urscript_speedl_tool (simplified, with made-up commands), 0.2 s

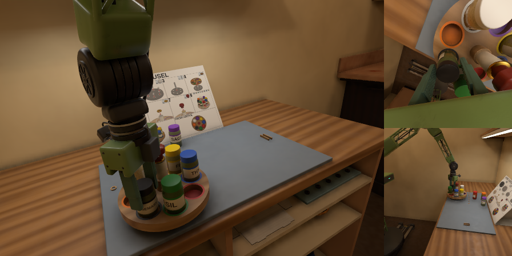R -124 277 327, 0 100 -1, 31 1 95, 52. Base. Camera 372, -4 39 92, 99 11 0

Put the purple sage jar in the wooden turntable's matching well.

speedl(in_tool([0.000, 0.001, -0.086, 0.00, 0.00, 0.00]), a=5)
rq_move(127)
set_base([0.000, 0.000, 0.00])
